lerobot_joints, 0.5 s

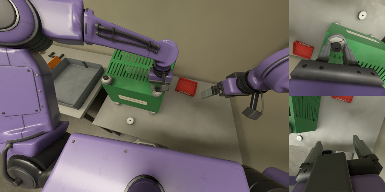R joints 112 82 98 139 -39 -117 87, 372 -254 399, 29 5 -95, 18 -98 0, 91. L joints 138 10 57 104 -23 -76 91, 409 -11 334, 0 0 -100, -2 100 0, 37. Torso joints 746. Base. Head 9 60. Camera 116 11 746, 50 8 -86, 16 -99 0
{"right_j1.pos": 111.6, "right_j2.pos": 81.9, "right_j3.pos": 98.0, "right_j4.pos": 138.9, "right_j5.pos": -39.3, "right_j6.pos": -116.8, "right_j7.pos": 86.9, "right_grip.pos": 97, "left_j1.pos": 138.2, "left_j2.pos": 9.9, "left_j3.pos": 56.8, "left_j4.pos": 104.0, "left_j5.pos": -22.7, "left_j6.pos": -76.2, "left_j7.pos": 91.2, "left_grip.pos": 39, "t1.pos": 746.2, "forward.pos": 0.0, "left.pos": 0.0, "turn_left.pos": 0.0, "pan.pos": 9.3, "tilt.pos": 59.6}

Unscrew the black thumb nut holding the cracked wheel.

{"right_j1.pos": 111.5, "right_j2.pos": 82.0, "right_j3.pos": 97.9, "right_j4.pos": 139.0, "right_j5.pos": -39.4, "right_j6.pos": -116.8, "right_j7.pos": 86.8, "right_grip.pos": 97, "left_j1.pos": 123.8, "left_j2.pos": 16.8, "left_j3.pos": 70.3, "left_j4.pos": 104.0, "left_j5.pos": -33.4, "left_j6.pos": -89.6, "left_j7.pos": 38.4, "left_grip.pos": 39, "t1.pos": 746.8, "forward.pos": 0.0, "left.pos": 0.0, "turn_left.pos": 0.0, "pan.pos": 9.2, "tilt.pos": 59.6}
